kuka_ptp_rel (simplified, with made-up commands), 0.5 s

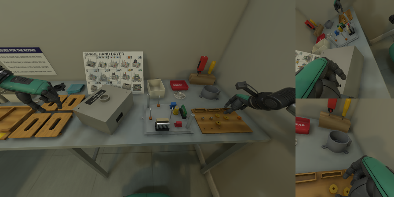R joints -11 68 20 115 50 -65 59, 487 -434 92, 15 22 -96, 83 -56 1, 22, tips 15 21 124, 15 73 126, 7 43 74, -10 40 66, -21 40 59. L joints 82 88 -66 101 124 -81 -62, 421 366 194, -1 -1 -100, -27 96 -1, 26, tips 15 -19 124, 15 -75 125, 7 -43 74, -10 -40 66, -21 -39 59. Torso joints 239. Base. Camera 145 -3 479, 75 -3 -66, -3 -100 0

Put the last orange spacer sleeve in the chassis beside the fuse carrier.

R: PTP_REL {A1 -0.80, A2 -1.96, A3 1.75, A4 -15.16, A5 0.20, A6 5.97, A7 -5.09}
R: GRIP(22.7)
L: PTP_REL {A1 -0.10, A2 0.01, A3 -0.09, A4 -0.03, A5 0.01, A6 0.10, A7 -0.11}
L: GRIP(25.7)
